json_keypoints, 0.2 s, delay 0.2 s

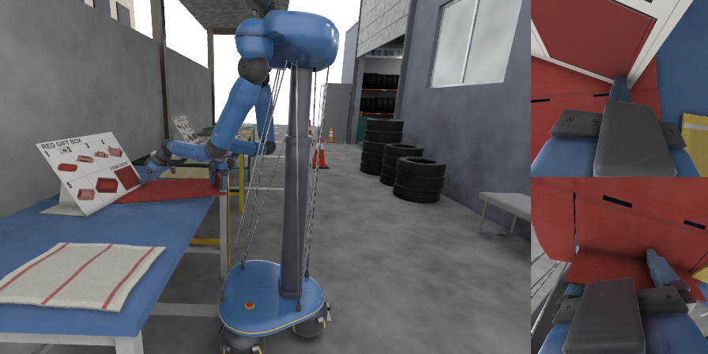R 266 -51 816, 3 1 -100, 69 -72 2, 94. L 643 -46 829, 63 7 -78, 10 -100 0, 0. Base. Camera 9 1308 1232, 1 -97 -26, -100 -2 3
{"right": {"points": [262.1, -51.9, 936.3, 226.8, -9.9, 815.3, 305.4, -92.5, 817.4]}, "left": {"points": [567.4, -54.1, 922.6, 643.6, -56.1, 829.4, 641.6, -36.2, 829.5]}, "base": [0.0, 0.0, 0.000]}

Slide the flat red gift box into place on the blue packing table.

{"right": {"points": [259.6, -53.8, 934.1, 221.5, -11.3, 814.2, 297.2, -96.5, 814.1]}, "left": {"points": [582.1, -50.3, 921.0, 659.9, -52.5, 829.1, 657.9, -32.6, 829.1]}, "base": [0.2, -0.2, 0.000]}
